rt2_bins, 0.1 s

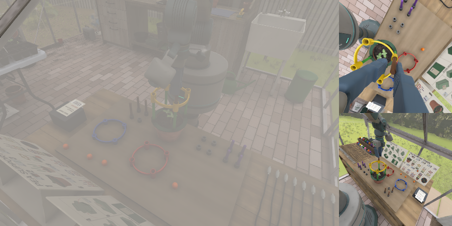R 443 208 1138, 0 -1 -100, 88 47 -1, 22. Base. Camera 885 570 1533, -57 -49 -66, -68 73 4

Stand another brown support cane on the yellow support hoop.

0 128 128 133 128 128 128 194 128 128 128
